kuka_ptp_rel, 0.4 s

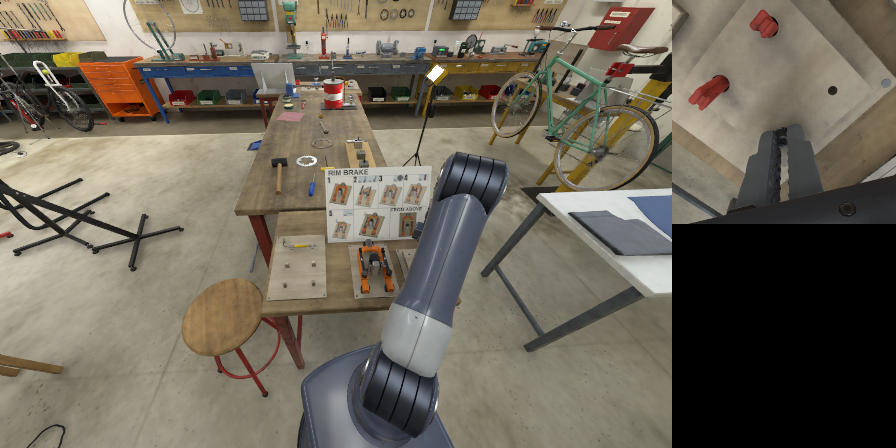R joints 45 52 77 0 51 0, 422 -358 40, 0 0 -100, 70 71 0, 9. Torso joints 547. Camera 18 127 726, 67 -22 -71, -31 -95 0

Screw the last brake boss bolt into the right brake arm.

PTP_REL {A1 -0.08, A2 -1.11, A3 0.08, A4 -0.02, A5 1.05, A6 -3.91}
GRIP(0.0)
